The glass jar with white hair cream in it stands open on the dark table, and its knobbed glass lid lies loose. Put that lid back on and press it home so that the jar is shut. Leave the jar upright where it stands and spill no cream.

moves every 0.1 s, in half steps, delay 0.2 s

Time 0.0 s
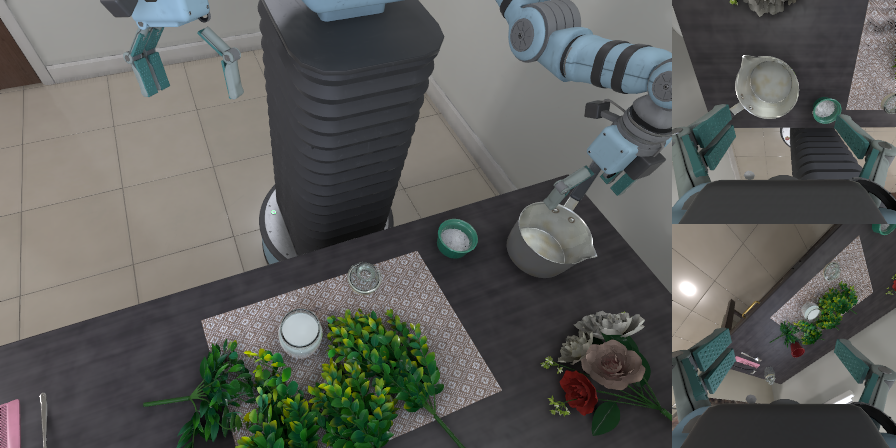C557 R461596360514593467591474468120e402559407 L614631351500600500407500464120e594592405

hold
R502500499
R505504493500502496500
R515508481499506489500
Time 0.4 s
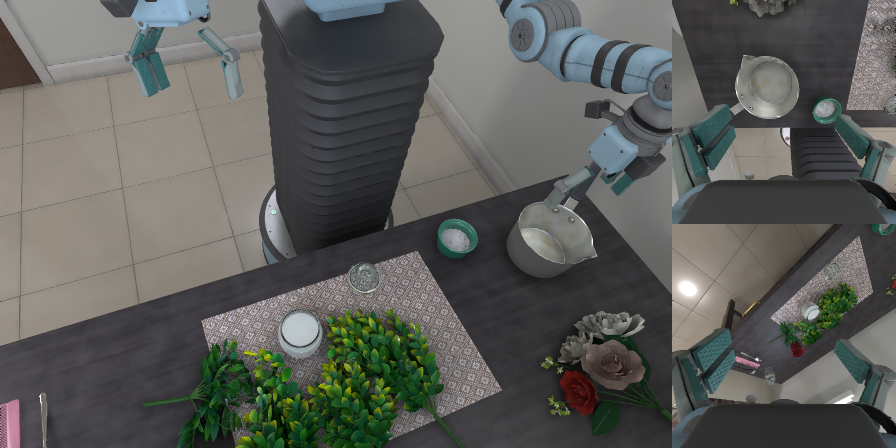C557 R461596360514593467591475468120e402558407 L614631351500600500407500464120e594592405

R526516467497512481500e503552474
R534524456497516472500e508578458
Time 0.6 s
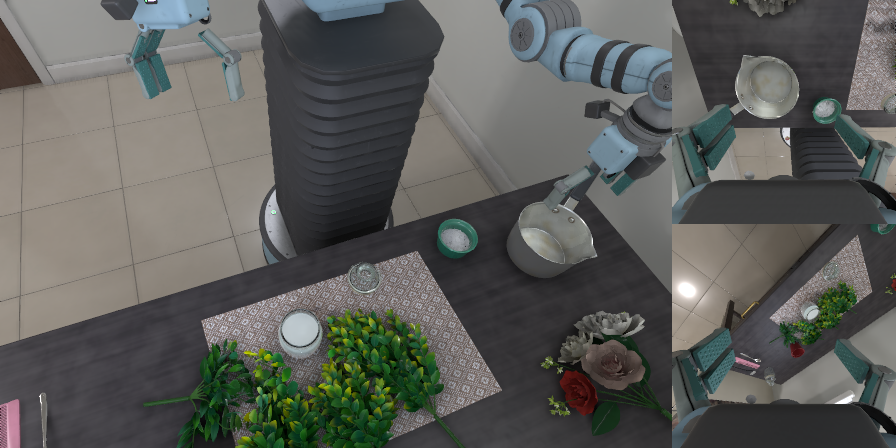C557 R463597359517593466590471467120e402559406 L614631351500600500407500464120e594592405

R547530445498522465500e512600456 L500500500
R555542439500528460500e522602460
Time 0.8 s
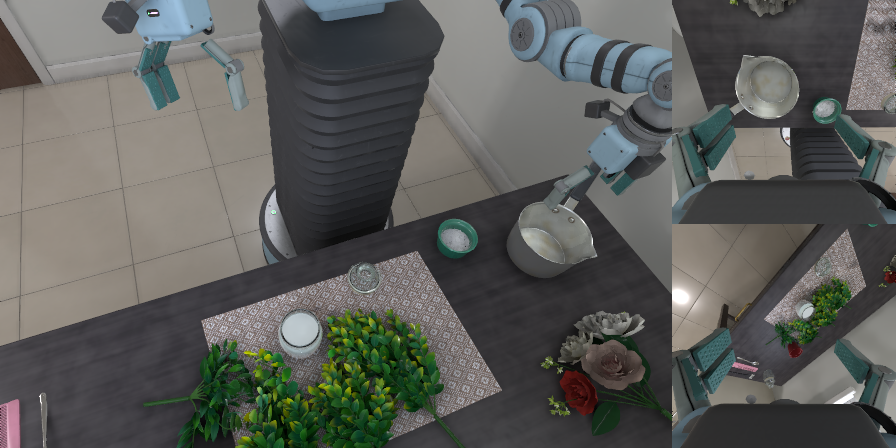C557 R466599355523591465585463462120e403567402 L614631351500600500407500464120e594592405

R564548435504534453500e533616463
R571556436507540447500
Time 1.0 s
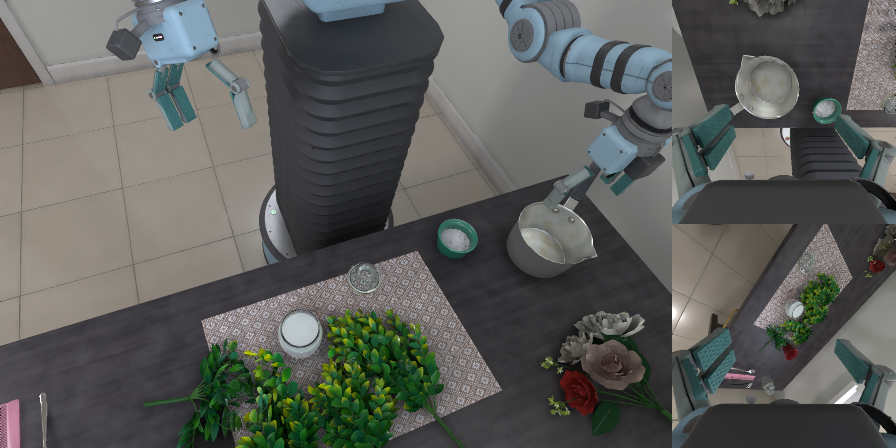C557 R471603348532587463575452454120e405577398 L614631351500600500407500464120e594592405

R576566437513546445500
R574574443517550445500
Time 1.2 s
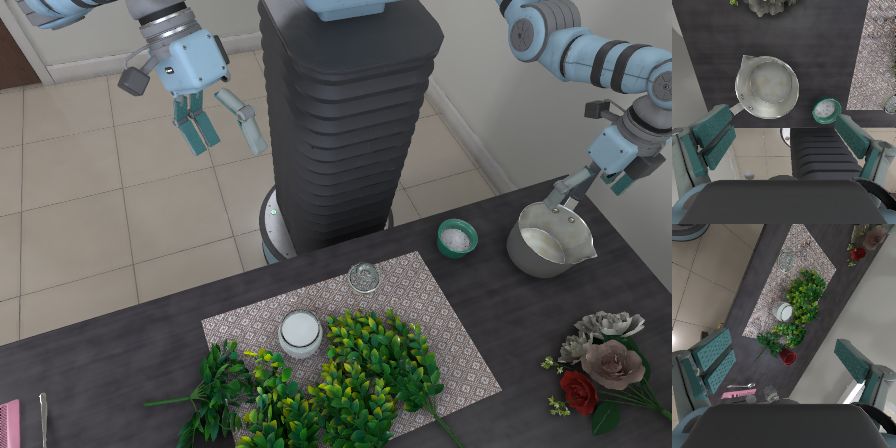C557 R478609342543581460558442444120e409590394 L614631351500600500407500464120e594592405

R578584450523554444500
R580592462529558445500
